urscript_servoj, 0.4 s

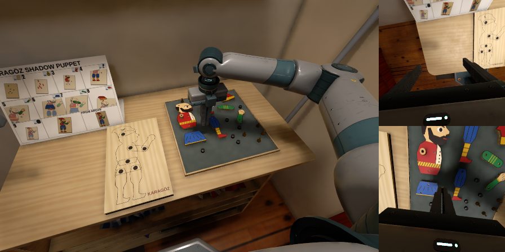R joints 76 43 -79 109 80 -94 66, 574 -214 80, 0 0 -100, -1 -100 0, 4. L joints 104 64 -83 107 -78 107 -135, 530 409 295, 0 0 -100, 0 -100 0, 128. Torso joints 630. Base. Head -16 49. Camera 130 -21 603, 63 -18 -75, -28 -96 0
servoj([1.3281, 0.7421, -1.3844, 1.9018, 1.4032, -1.6461, 1.1464]) # right
rq_move(246) # right
servoj([1.8154, 1.1250, -1.4458, 1.8717, -1.3626, 1.8664, -2.3573]) # left
rq_move(0) # left
set_torso([0.630])
set_base([0.000, 0.000, 0.0000])
set_head([-0.2792, 0.8492])

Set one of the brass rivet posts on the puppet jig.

servoj([1.3590, 0.5046, -1.4122, 1.7629, 1.3921, -1.6583, 1.2453]) # right
rq_move(255) # right
servoj([1.8161, 1.1257, -1.4452, 1.8729, -1.3615, 1.8670, -2.3565]) # left
